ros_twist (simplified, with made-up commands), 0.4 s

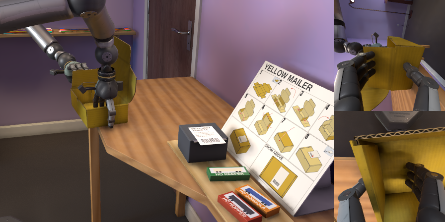R 480 -104 839, 0 3 -100, -12 99 3, 78, tips 0 -46 145, 23 45 146, 0 49 147, -23 45 146. L 420 106 904, 13 -99 -11, 0 11 -99, 64, tips 0 42 145, 23 -41 147, 0 -40 147, -23 -40 147. Base. Camera 258 -1339 1386, 31 87 -38, 95 -32 5

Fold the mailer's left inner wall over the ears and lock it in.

right_twist: {linear: {x: 0.000, y: 0.000, z: 0.000}, angular: {x: 0.00, y: 0.00, z: 0.00}}
right_gripper: {position: 0.075}
right_thumb: {thumb_x: 0.000, thumb_y: 0.000, thumb_z: 0.000}
right_index: {index_x: 0.000, index_y: 0.000, index_z: 0.000}
right_middle: {middle_x: 0.000, middle_y: -0.006, middle_z: -0.002}
right_ring: {ring_x: 0.000, ring_y: 0.000, ring_z: 0.000}
left_twist: {linear: {x: 0.002, y: -0.009, z: -0.016}, angular: {x: 0.25, y: 0.04, z: 0.00}}
left_gripper: {position: 0.036}
left_thumb: {thumb_x: 0.000, thumb_y: -0.035, thumb_z: 0.000}
left_index: {index_x: 0.000, index_y: 0.035, index_z: 0.000}
left_middle: {middle_x: 0.000, middle_y: 0.034, middle_z: 0.000}
left_ring: {ring_x: 0.000, ring_y: 0.036, ring_z: 0.000}
cmd_vel: {linear: {x: 0.000, y: 0.000}, angular: {z: 0.000}}
